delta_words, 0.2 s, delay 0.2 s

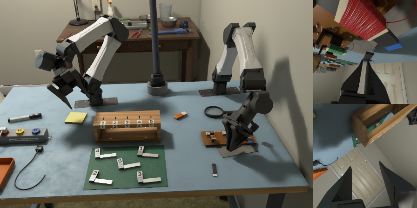R -307 592 1005, 46 31 -83, 84 -46 29, 75. L 253 692 837, -58 71 -40, 55 -2 -84, 12. Camera 729, -1 52 86, 100 1 0

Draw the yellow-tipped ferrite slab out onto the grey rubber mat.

L down 9 away 8 cw 15 tipright 1 close 3
